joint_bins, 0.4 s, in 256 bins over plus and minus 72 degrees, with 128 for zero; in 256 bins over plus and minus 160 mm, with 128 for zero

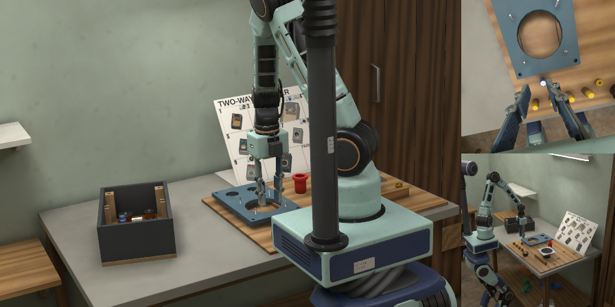R joints -40 23 -42 131 29 34 -26, 388 15 101, 2 1 -100, 2 -100 -1, 36. Torso joints 354. Base. Camera -1165 812 796, 87 -39 -31, -43 -90 -7

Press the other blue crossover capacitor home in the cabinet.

134 131 132 130 133 124 121 72 128 128 128 128
